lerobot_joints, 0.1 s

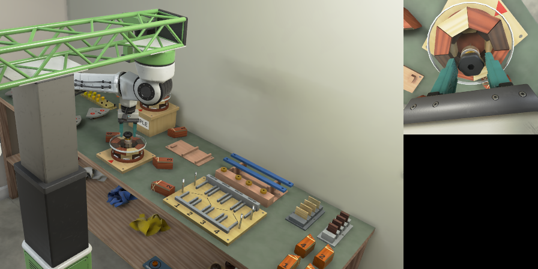R joints -112 81 113 100 -77 -69 -42, 532 363 134, 0 0 -100, -77 64 0, 51. Torso joints 612. Base. Camera -645 -992 1126, 70 54 -48, 65 -76 10
{"j1.pos": -111.9, "j2.pos": 81.2, "j3.pos": 113.0, "j4.pos": 100.2, "j5.pos": -76.6, "j6.pos": -69.4, "j7.pos": -42.4, "grip.pos": 54, "t1.pos": 612.4, "forward.pos": 0.0, "left.pos": 0.0, "turn_left.pos": 0.0}

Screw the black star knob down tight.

{"j1.pos": -113.0, "j2.pos": 78.6, "j3.pos": 110.7, "j4.pos": 100.1, "j5.pos": -74.5, "j6.pos": -72.1, "j7.pos": -68.5, "grip.pos": 54, "t1.pos": 613.4, "forward.pos": 0.0, "left.pos": -0.1, "turn_left.pos": 0.0}
